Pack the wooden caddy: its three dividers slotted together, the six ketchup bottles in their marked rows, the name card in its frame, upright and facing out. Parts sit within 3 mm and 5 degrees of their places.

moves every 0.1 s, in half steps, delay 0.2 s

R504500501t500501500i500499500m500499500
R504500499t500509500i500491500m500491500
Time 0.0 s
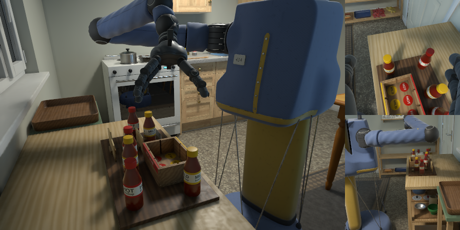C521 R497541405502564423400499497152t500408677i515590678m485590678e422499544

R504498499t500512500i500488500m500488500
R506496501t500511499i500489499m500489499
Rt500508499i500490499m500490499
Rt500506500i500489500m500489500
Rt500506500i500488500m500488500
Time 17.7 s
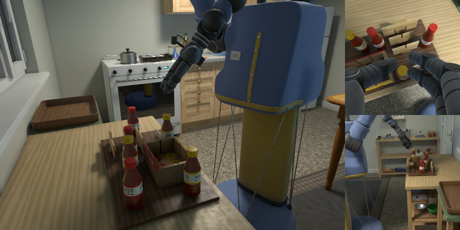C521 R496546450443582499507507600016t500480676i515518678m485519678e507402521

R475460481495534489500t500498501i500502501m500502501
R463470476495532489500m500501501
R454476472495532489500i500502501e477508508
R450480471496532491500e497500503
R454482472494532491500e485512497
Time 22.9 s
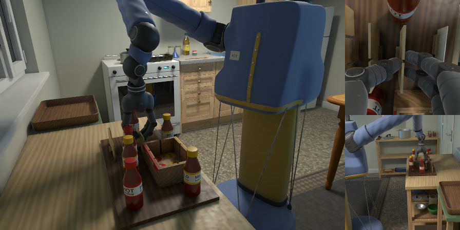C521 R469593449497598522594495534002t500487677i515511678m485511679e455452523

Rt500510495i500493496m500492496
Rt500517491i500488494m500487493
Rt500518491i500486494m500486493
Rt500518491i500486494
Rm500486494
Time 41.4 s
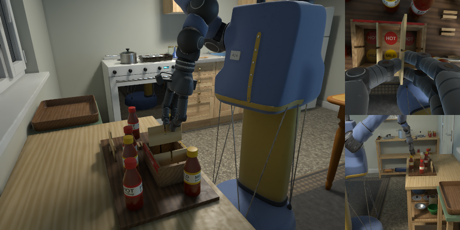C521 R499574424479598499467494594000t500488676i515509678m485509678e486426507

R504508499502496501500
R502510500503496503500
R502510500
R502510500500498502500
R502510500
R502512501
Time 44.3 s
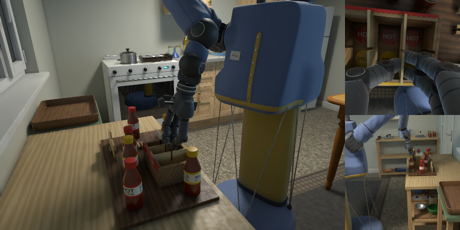C521 R500591424477597499464492593000t500488676i515510678m485510678e484436499

Rt500497500i500504500m500504500
Rt500495500i500506500m500506500
Rt500497500m500505500
Rt500498500
Rt500499500m500502500
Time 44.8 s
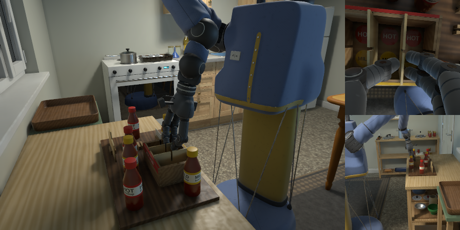C521 R500591424477597499464492593010t500483676i515515678m485515678e484436498

hold
hold
hold
R502488500
R502474500500502502500
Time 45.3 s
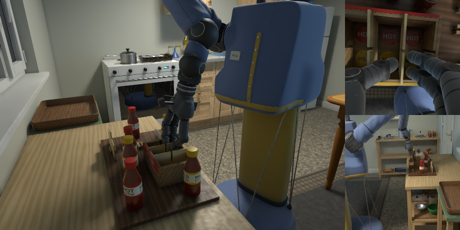C521 R500591424477597499464492593013t500481676i515517678m485517678e484436498

R504458499500510502500
R504448499500518500500
R500444500500524500500
R497448503500530500500
R485456506500534500500e489490523
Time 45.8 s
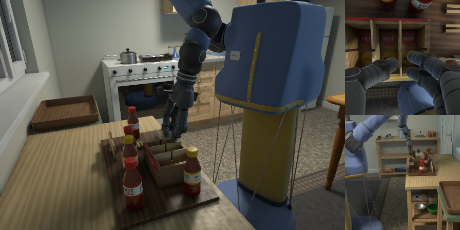C521 R499579424477597502476492597013t500481676i515517678m485517678e486430503

R475466508500536500500
R462476513500536500500
R453484518498536500500
R449486518498536500500
R449486520500534500500
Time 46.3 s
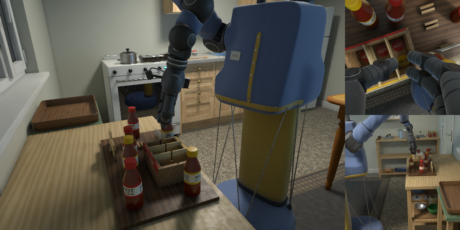C521 R492571427479597508506493600013t500481676i515517678m485517678e484428507

R451488520500534502500
R451488518500536502500e471512524
R449486518500536502500
R447484519499534502500
R449488520498534500500
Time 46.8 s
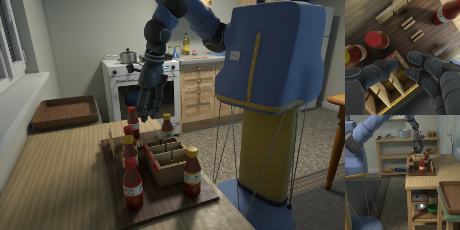C521 R477567432482597514539493592013t500481676i515517678m485517678e477429514

R449488518500536500500
R449486518500536500500
R451486518500534502500
R451488520500534502500e474516519
R451492518499534502500e474518519
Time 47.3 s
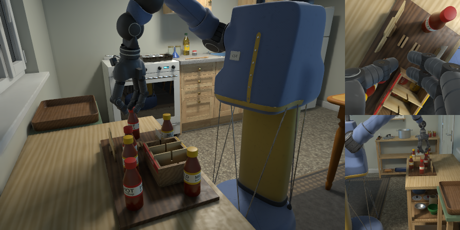C521 R462563438488598519568494573013t500481676i515517678m485517678e470432521

R451500518499534502500
R453510519500534500500
R461516516500532500500
R466520512500528502500
R476518510499520502500
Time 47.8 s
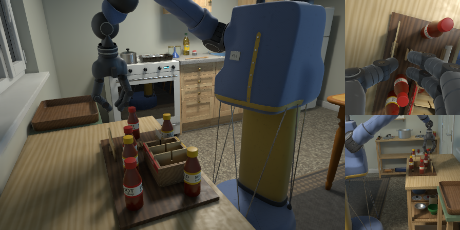C521 R448563443495598521588494547013t500481676i515517678m485517678e464435527

R487512505498512500500
R497504503500506500500
hold
hold
hold
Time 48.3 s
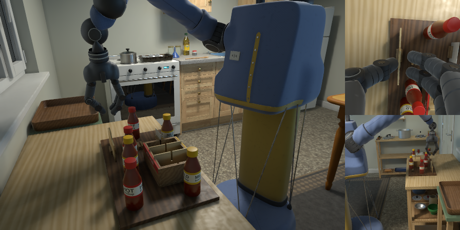C521 R442566445498598521594494535013t500481676i515517678m485517678e460440529

R502516500
R501534498
R503556497
R503570497e478548485
R504568499
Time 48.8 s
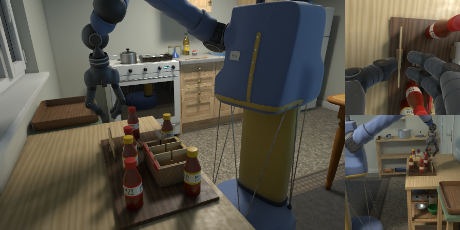C521 R442573445498598522594494535013t500481676i515517678m485517678e458444527

R504554501
R504536501
R504518499
R504506499
hold
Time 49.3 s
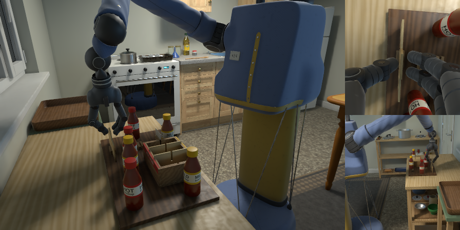C521 R442586445498598522594494535013t500481676i515517678m485517678e455451524

hold
Rt500503500i500496500m500496500
Rt500504500i500495500m500495500
Ri500495500m500495500
Rt500504500i500495500m500495500
Rt500504500i500495500m500495500
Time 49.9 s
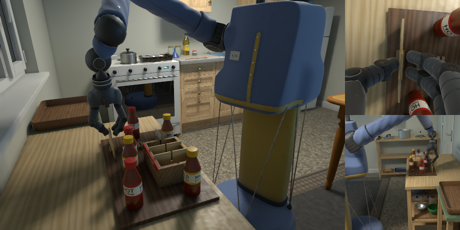C521 R442586445498598521594495535007t500484676i515514678m485514678e455451525

Rt500504501i500495500m500495500
Rt500502499i500498499m500498499
Rt500509495i500493496m500493496
Rt500516491i500488493m500488493
Rt500517491i500487494m500487494
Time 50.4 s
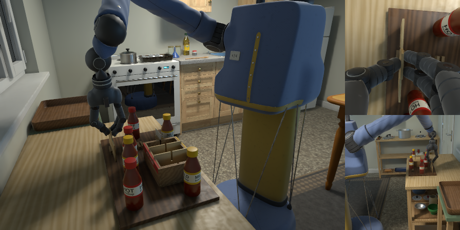C521 R442586445498598521594495535001t500487677i515510678m485510678e455451525

Rt500517492i500487494m500487494
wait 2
R504486499
R504470499
R504448501
R504426501e513468511
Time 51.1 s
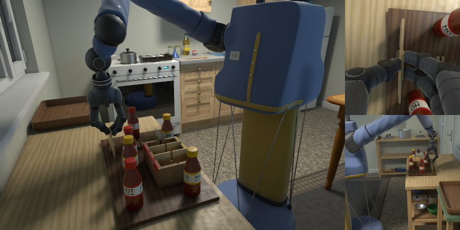C521 R442585445498598521594495535000t500489675i515509677m485509677e455451525

R504408499e521460509
R504400499500502500500e523458509
R502398500e525458508
R503400497e539448501
R513410495e551446490
